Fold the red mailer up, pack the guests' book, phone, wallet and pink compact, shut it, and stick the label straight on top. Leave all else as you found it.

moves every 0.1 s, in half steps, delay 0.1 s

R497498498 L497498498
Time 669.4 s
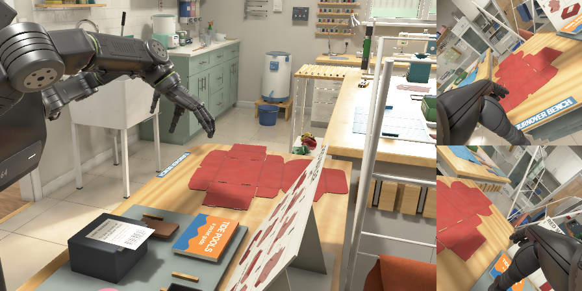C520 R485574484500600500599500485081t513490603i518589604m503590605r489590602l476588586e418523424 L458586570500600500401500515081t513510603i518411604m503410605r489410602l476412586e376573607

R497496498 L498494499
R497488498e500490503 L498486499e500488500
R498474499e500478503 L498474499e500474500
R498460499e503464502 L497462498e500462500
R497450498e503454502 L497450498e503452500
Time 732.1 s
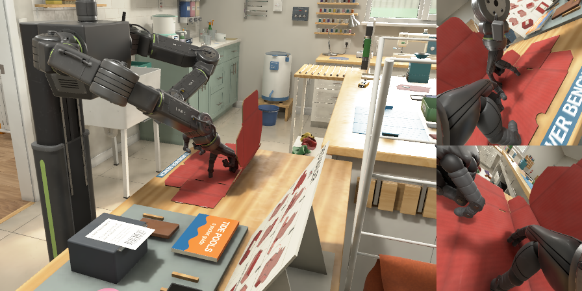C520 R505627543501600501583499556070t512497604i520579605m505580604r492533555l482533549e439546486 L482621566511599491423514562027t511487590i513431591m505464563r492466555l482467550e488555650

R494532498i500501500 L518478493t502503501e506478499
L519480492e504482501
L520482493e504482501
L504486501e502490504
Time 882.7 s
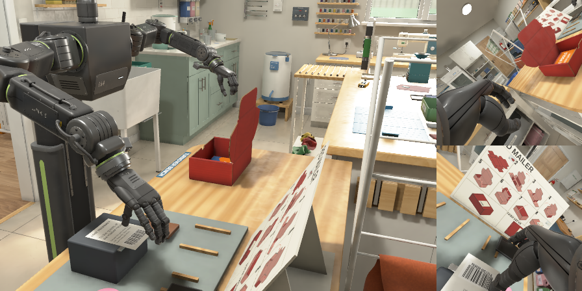C520 R469598411500600500589500455077t513493604i517581607m503585605r490586602l476585587e386536459 L511586647520595478430530564028t512481604i520440605m505440605r492467556l482468550e427533712

B502455524
B502448527
B502447528
B502450527
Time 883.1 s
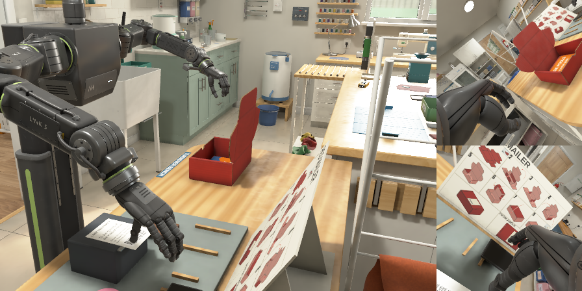C520 R476599397500600500592500461077t513493604i517581607m503585605r490586602l476585587e391536442 L501586635522595480425530559028t512481604i520440605m505440605r492467556l482468550e414533697

B502457523
B502468517
B501482510
hold
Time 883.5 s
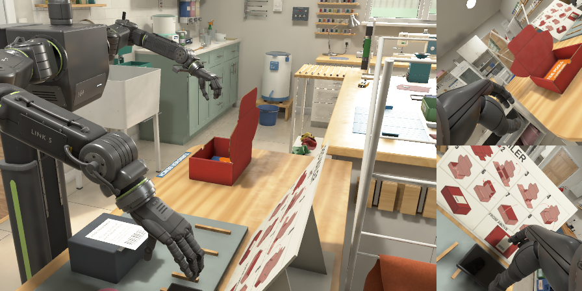C520 R485600386500600500595500468077t513493604i517581607m503585605r490586602l476585587e397536423 L494586626523596482421530554028t512481604i520440605m505440605r492467556l482468550e401533680

hold
hold
hold
hold
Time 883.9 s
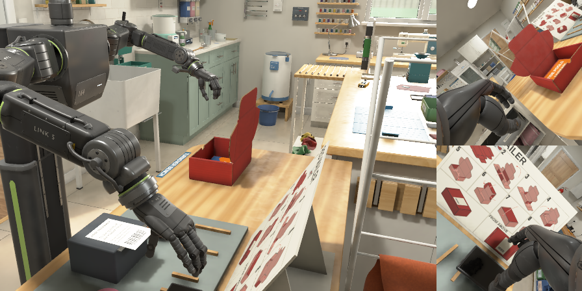C520 R485598388500600500595500468077t513493604i517581607m503585605r490586602l476585587e397536423 L494586628523595481421530554028t512481604i520440605m505440605r492467556l482468550e401533680

hold
hold
hold
hold
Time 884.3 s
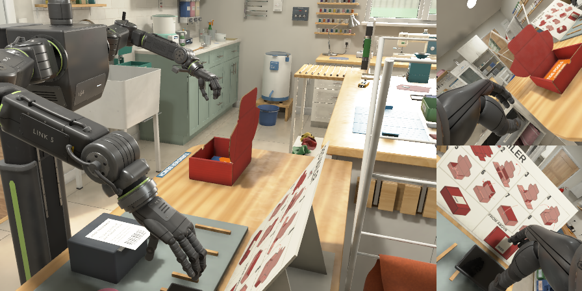C520 R485599387500600500595500468077t513493604i517581607m503585605r490586602l476585587e397536423 L494586627523595482421530554028t512481604i520440605m505440605r492467556l482468550e401533680

hold
hold
R495500496
R494500495
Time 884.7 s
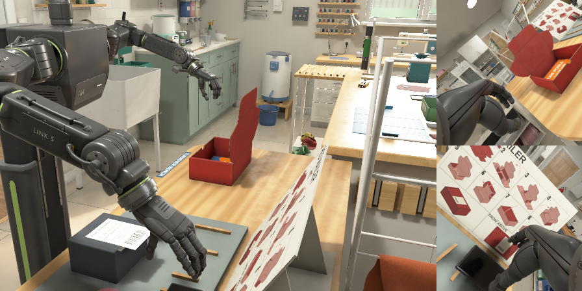C520 R485599387500600500595500468077t513493604i517581607m503585605r490586602l476585587e397536423 L494586627523595482421530554028t512481604i520440605m505440605r492467556l482468550e401533680

R494498495
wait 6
R497498500
hold
hold
R497532500500502500500
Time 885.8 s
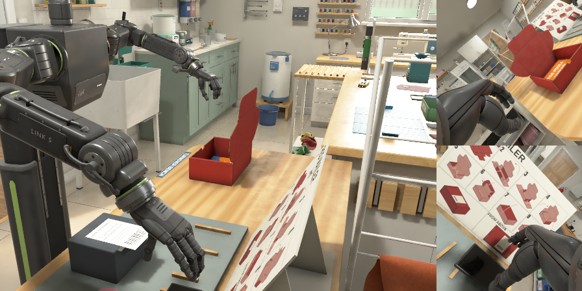C520 R484599386500600500595500468077t513493604i517581607m503585605r490586602l476585587e396536423 L494586627523595482421530554028t512481604i520440605m505440605r492467556l482468550e401533680

R497566500500504500500
R496590499
R497592498500504500500
R497580498
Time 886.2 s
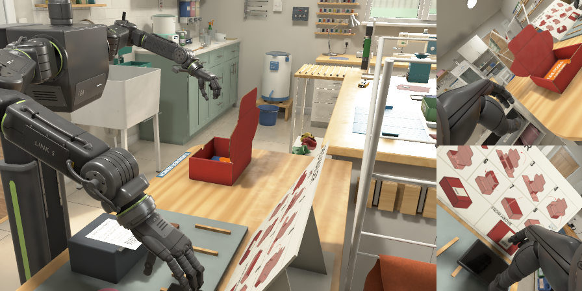C520 R484608386500600500594500466077t513493604i517581607m503585605r490586602l476585587e399539424 L494586627523595482421530554028t512481604i520440605m505440605r492467556l482468550e401533680

R497564500
R497548500
R498534503
R497520500
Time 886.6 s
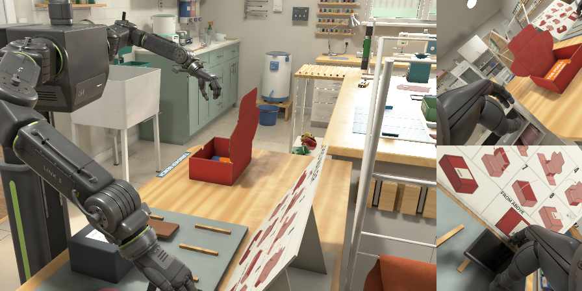C520 R484621386500600500594500465077t513493604i517581607m503585605r490586602l476585587e403545426 L494586627523595482421530554028t512481604i520440605m505440605r492467556l482468550e401533680

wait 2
R499498502
hold
Rt500503500m500497500r500498500l500499500
Rt500509500i500498499m500492500r500492500l500495502
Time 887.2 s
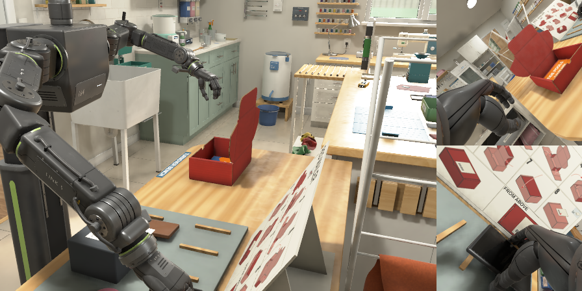C520 R484624386500600500594500465077t513493604i517581607m503585605r490586602l476585587e404546426 L494586627523595482421530554028t512481604i520440605m505440605r492467556l482468550e401533680

Rt500512500i500494499m500488500r500489500
Rt500511500i500500499m500489500r500489500l500498501
Rt500505501i500504499m500501500r500500499l500499501
Rt500518501i500499501m501500500r500502500
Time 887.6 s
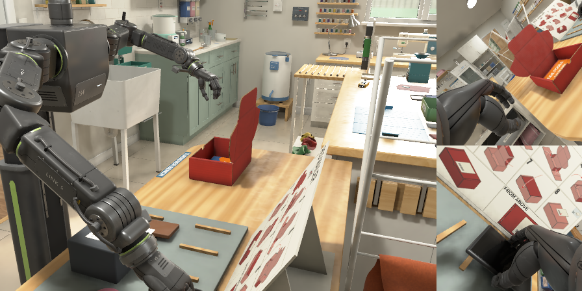C520 R484624386500600500594500465064t513501604i517578606m503576605r489576602l476581589e404546426 L494586627523595482421530554028t512481604i520440605m505440605r492467556l482468550e401533680

Rt501530499i500489502m500496500
Rt500527498m500492500r500496501
Rt500526496i500487501m500487499r501493500l501497501
hold
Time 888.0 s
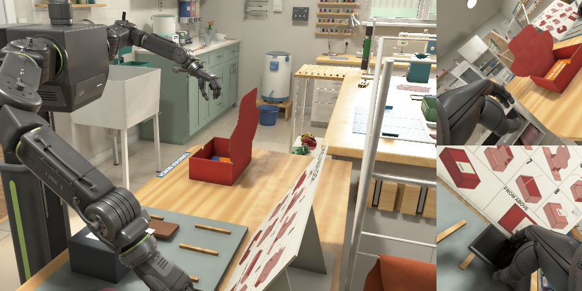C520 R483624386500600500594500465061t514506606i517580607m503580606r489580602l476580590e404546426 L494586627523595482421530554028t512481604i520440605m505440605r492467556l482468550e401533680

hold
Rm501489499r500494500
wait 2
R497480500
R499460502
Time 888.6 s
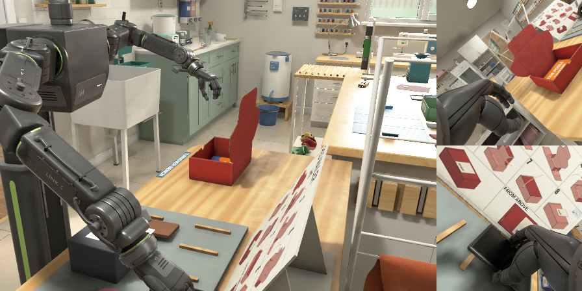C520 R484624386500600500594500465061t514505605i518578607m503578605r489578602l477577591e404546426 L494586627523595482421530554028t512481604i520440605m505440605r492467556l482468550e401533680

R499430504e480460490
R498408513
R494410548t498527496m500490499r501494500
R494424585
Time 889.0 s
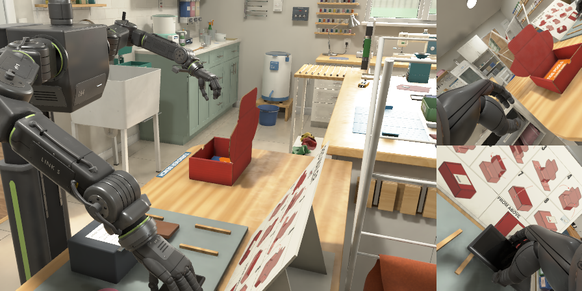C520 R484614387500600500594500465061t514505605i518578607m503578605r489578602l477577591e401540424 L494586627523595482421530554028t512481604i520440605m505440605r492467556l482468550e401533680

R492440614
R493448627
R493452630
R493454630
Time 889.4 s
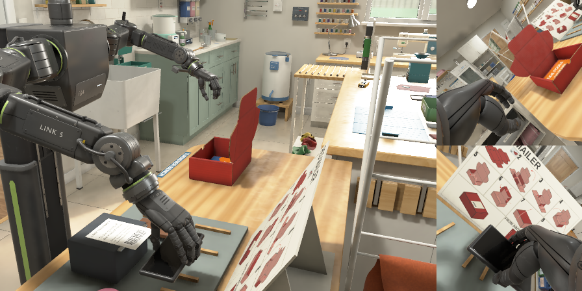C520 R483602404500600500594500465061t513505605i518578607m503578605r490578602l477577591e390536422 L494586627523595482421530554028t512481604i520440605m505440605r492467556l482468550e401533680

R495460631
R496466632504498501500
R500476634507498500500e524486505
R501484636510498500500e535482503
